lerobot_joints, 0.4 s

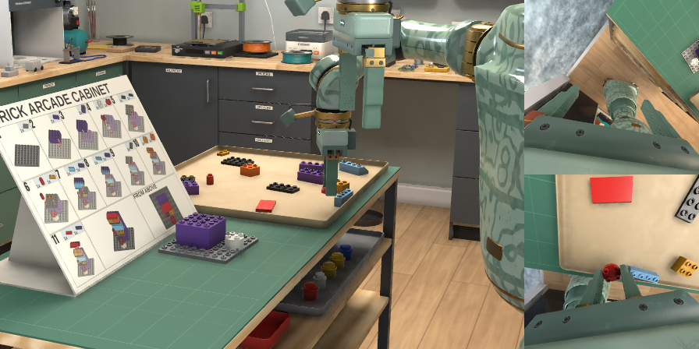R joints 104 79 -108 134 -128 96 32, 351 -329 54, 0 0 -100, -11 -99 0, 30. L joints 142 44 -110 104 160 -116 94, 446 216 306, 0 0 -100, 0 -100 0, 110. Torso joints 291. Base. Camera 725 1259 499, -15 -96 -25, -99 15 1
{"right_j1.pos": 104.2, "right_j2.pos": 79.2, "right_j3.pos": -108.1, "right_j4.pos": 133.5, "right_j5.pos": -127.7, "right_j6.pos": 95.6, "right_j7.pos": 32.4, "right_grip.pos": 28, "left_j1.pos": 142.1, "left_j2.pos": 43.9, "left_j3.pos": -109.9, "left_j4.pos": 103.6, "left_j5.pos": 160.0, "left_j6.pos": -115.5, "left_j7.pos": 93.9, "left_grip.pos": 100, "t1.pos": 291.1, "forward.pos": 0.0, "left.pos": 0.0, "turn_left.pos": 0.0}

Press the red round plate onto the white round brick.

{"right_j1.pos": 109.2, "right_j2.pos": 72.1, "right_j3.pos": -109.5, "right_j4.pos": 131.1, "right_j5.pos": -123.8, "right_j6.pos": 97.2, "right_j7.pos": 38.2, "right_grip.pos": 0, "left_j1.pos": 142.4, "left_j2.pos": 43.8, "left_j3.pos": -109.9, "left_j4.pos": 103.5, "left_j5.pos": 160.3, "left_j6.pos": -115.8, "left_j7.pos": 93.9, "left_grip.pos": 100, "t1.pos": 289.3, "forward.pos": 0.2, "left.pos": 0.2, "turn_left.pos": 0.0}
